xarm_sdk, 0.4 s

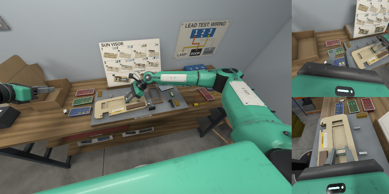R 581 20 65, -6 75 -66, 100 8 0, 31. L 558 365 240, 73 -34 -59, -42 -91 -1, 30. Base. Head -12 48. Camera 132 -15 561, 65 -14 -74, -20 -98 0
right.set_servo_cartesian([580.7, 20.3, 64.8, 179.8, -48.8, 94.9])
right.set_gripper_position(237)
left.set_servo_cartesian([557.7, 364.9, 239.5, -178.9, -53.9, -26.0])
left.set_gripper_position(231)
base.move(0.0, 0.0, 0.0)
head.move(-11.8, 47.9)

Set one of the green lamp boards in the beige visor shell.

right.set_servo_cartesian([580.7, 20.4, 58.7, 179.8, -48.8, 94.9])
right.set_gripper_position(0)
left.set_servo_cartesian([557.7, 364.8, 239.6, -178.9, -53.9, -26.0])
